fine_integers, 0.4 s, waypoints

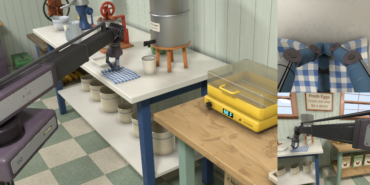R 121 971 27, -23 22 -95, 95 27 -16, 0, tips 0 -6 148, 3 3 148, -12 7 146. Camera 835 -933 785, -26 87 -42, 96 26 -8
12122,97076,2712,-17213,-22345,-531,29,0,-574,14755,343,322,14833,-1215,694,14589

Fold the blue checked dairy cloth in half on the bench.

14045,94996,6575,-15182,-19736,-1046,2698,0,1799,13176,-2660,-1482,12265,1381,-836,12733
